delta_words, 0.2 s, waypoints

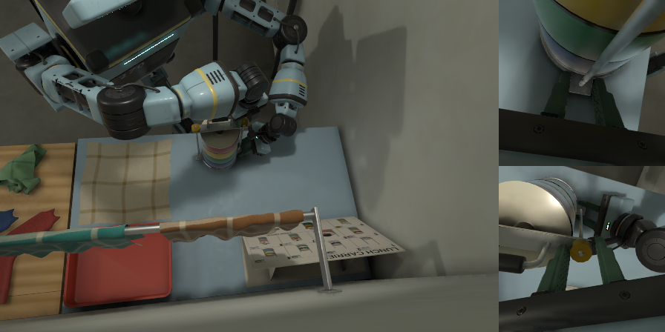R 71 867 489, 0 100 1, 84 -1 54, 33. L 76 1086 488, -63 77 -11, -18 0 98, 28. Base. Camera 1106, 9 93 36, 99 -10 0

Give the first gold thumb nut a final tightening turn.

R right 0 tipaway 0 open 6 L right 0 tipaway 0 close 27 B500500500
